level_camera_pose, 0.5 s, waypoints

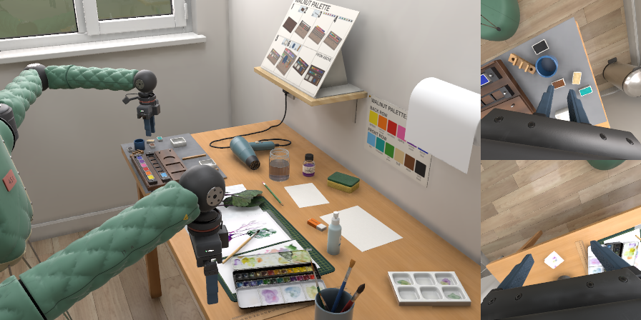R -80 666 848, 0 100 0, -24 0 97, 110. L -375 782 1933, 0 100 0, 25 0 97, 27. Base. Camera 857, -1 43 90, 100 2 0
R480667462500600500476500597110 L406695733500600500525500597027 B500500500

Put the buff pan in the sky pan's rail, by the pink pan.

L404702743501600500510500600027
